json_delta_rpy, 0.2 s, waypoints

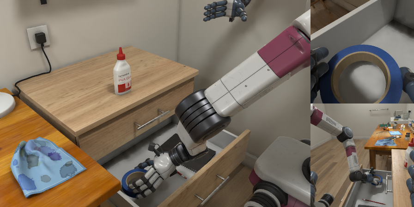R 563 -72 531, -26 96 -9, 96 27 1, 126, tips 0 -75 145, 23 74 147, 0 74 147, -23 74 147. L 520 447 71, 54 64 -55, 69 -71 -15, 99, tips 0 61 145, 23 -55 147, 0 -56 147, -23 -61 146. Camera -9 906 800, 59 -62 -52, -72 -70 0

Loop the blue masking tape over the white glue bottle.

{"right": {"position": {"x": -0.1, "y": 0.0, "z": 0.1}}, "left": {"position": {"x": 0.2, "y": -0.3, "z": 0.0}, "rotation": {"roll": 0.1, "pitch": 0.0, "yaw": 0.0}, "grip": 0.80, "thumb": {"thumb_x": 0.0, "thumb_y": -1.2, "thumb_z": 0.1}, "index": {"index_x": 0.0, "index_y": -1.8, "index_z": -0.5}, "middle": {"middle_x": 0.0, "middle_y": -2.0, "middle_z": 0.0}, "ring": {"ring_x": 0.0, "ring_y": 4.5, "ring_z": 1.0}}}
